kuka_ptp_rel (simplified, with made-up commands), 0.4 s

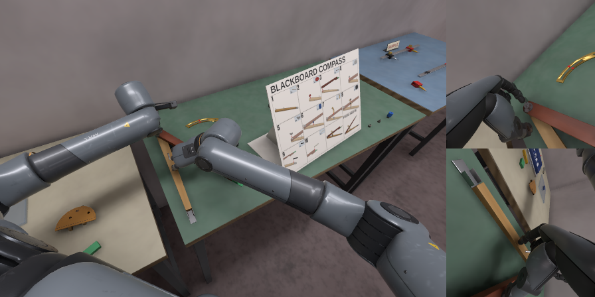R joints 58 7 -69 86 59 -49 -55, 476 270 39, 49 27 -83, -57 82 -7, 63, tips 17 -9 122, 28 97 126, 6 44 75, -13 40 67. L joints 7 68 -18 115 30 -78 73, 546 423 76, 0 0 -100, -79 -61 0, 25, tips 16 -19 123, 26 -76 125, 6 -43 75, -13 -40 66. Torso joints 617. Base. Head 19 49. Camera 121 25 570, 63 22 -75, 33 -94 0

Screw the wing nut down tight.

R: PTP_REL {A1 -0.08, A2 0.00, A3 -0.06, A4 -0.01, A5 -0.07, A6 0.07, A7 -0.01}
R: GRIP(48.3)
L: PTP_REL {A1 -0.36, A2 4.55, A3 1.95, A4 -5.58, A5 14.16, A6 17.66, A7 -26.70}
L: GRIP(23.8)
L: SET_index({index_x 0.2, index_y 2.4, index_z 0.0})
SET_torso({t1 0.9})
